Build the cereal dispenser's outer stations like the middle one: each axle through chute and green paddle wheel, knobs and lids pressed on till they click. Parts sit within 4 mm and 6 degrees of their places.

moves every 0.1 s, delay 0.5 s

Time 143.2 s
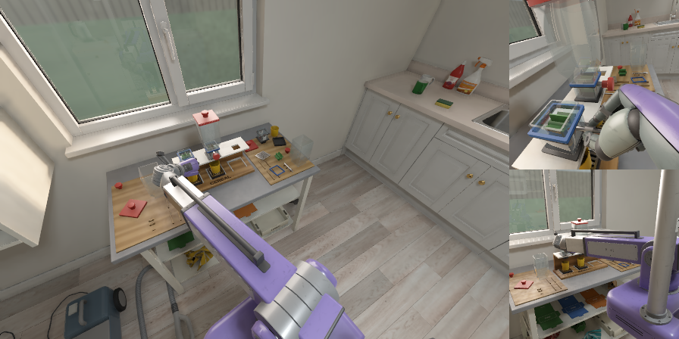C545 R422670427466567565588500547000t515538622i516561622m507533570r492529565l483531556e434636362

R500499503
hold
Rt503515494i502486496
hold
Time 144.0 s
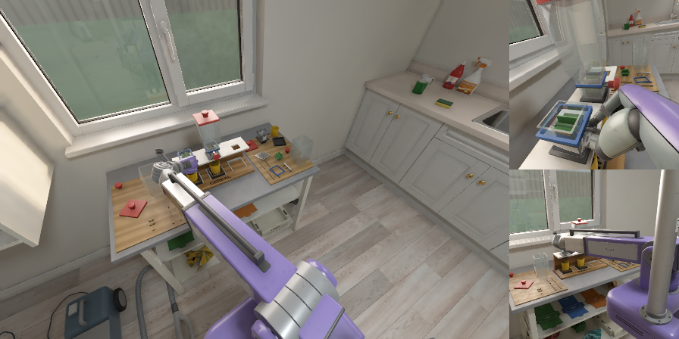C545 R420670431466567565588500547000t515538622i516561622m507533570r492529565l483531556e432636365

Rr499500500l501500500
Rt500499500i499500500r501500500l501500500
Ri500501500r501500500
Rt500495500i499505501m500500501l500500501
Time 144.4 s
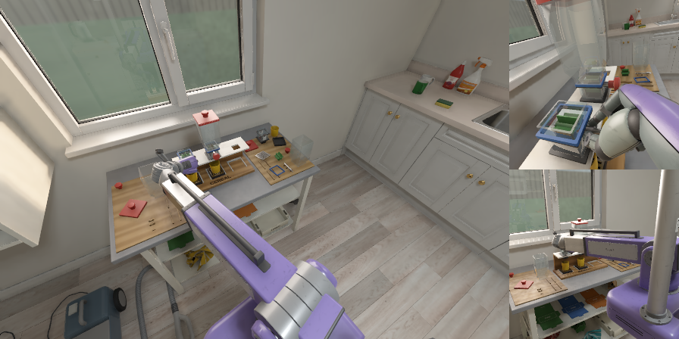C545 R420670431465567565588500547000t515538622i516561622m507533570r492529565l483531556e432636365

R502498499t500490500i499507501m500502505r500500503l500500506
R505491494m500501510r499502509l500500510
R507482488i500502500m500500510l500500506
R508470487m500502509r499501506l500501508
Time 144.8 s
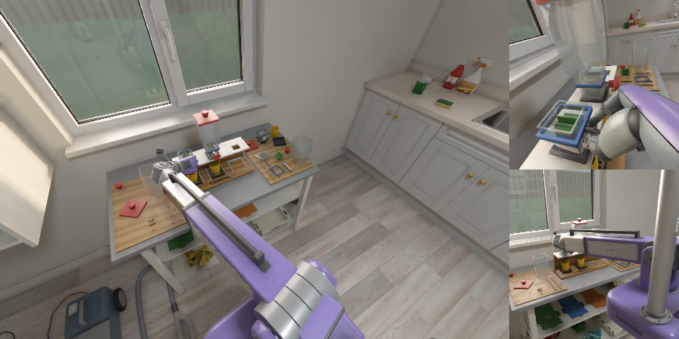C545 R420670431465567565588500547000t515536622i516563622m507533570r491529565l483531556e432636365

R507463489r500501503l500501506
R505463494m500501503r500501503l500501506
R503470498m499501503r500501502l500501502
R501482500l500501502
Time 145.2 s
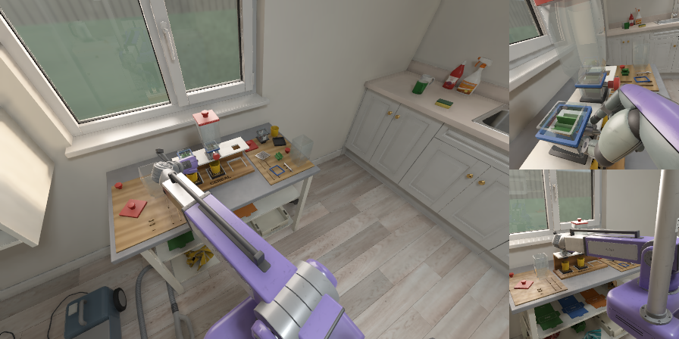C545 R421668429465567565588501547010t515527622i515570623m507534577r492529571l483531563e434634363

R501492500500500500500m500501502
hold
hold
Rl500500501 B501500500
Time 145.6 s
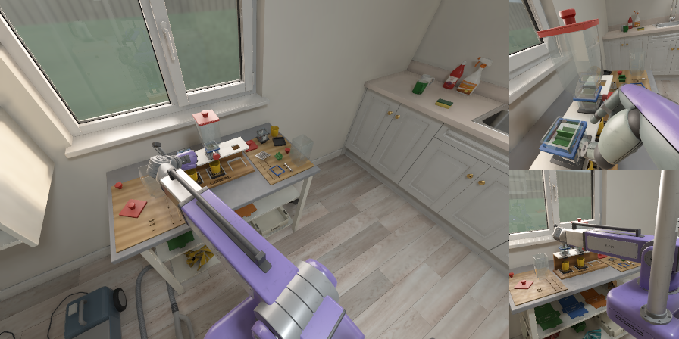C545 R423657426465567565588501547011t515526622i515569623m507535584r492531576l482531568e435625360

B508499500
B521498500
B536496500
B546495500
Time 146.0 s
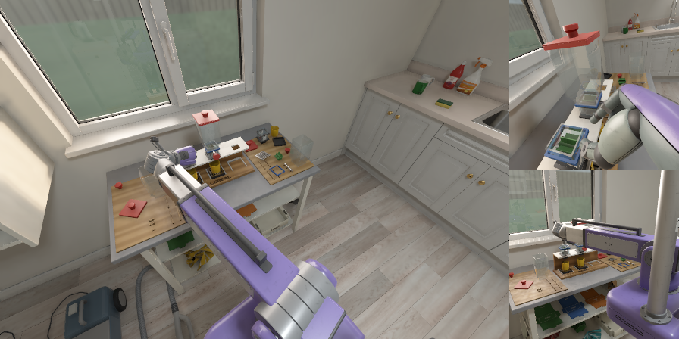C545 R423652426465567565588501547012t515526622i515569623m507536586r491532578l482532570e435621360

B550495500
B546495499
B539496499
B527497500
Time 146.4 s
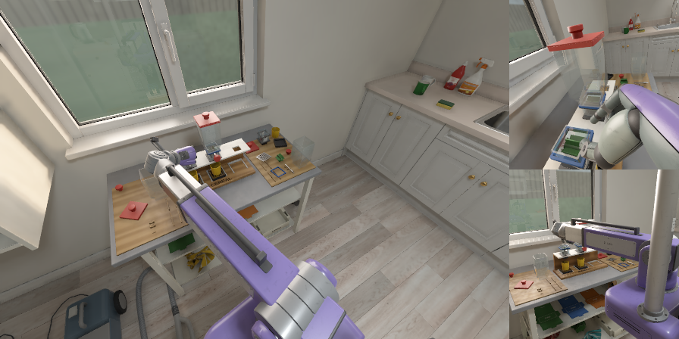C545 R422651429466567566589500546012t515526622i515569623m507536586r491531578l482532570e433620364

hold
hold
hold
hold
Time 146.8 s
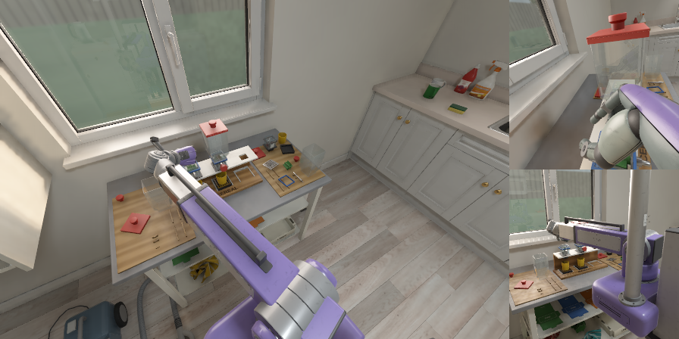C545 R422651427465567565588500547012t515526622i515569623m507536586r491531578l482532570e435620360

hold
hold
hold
hold
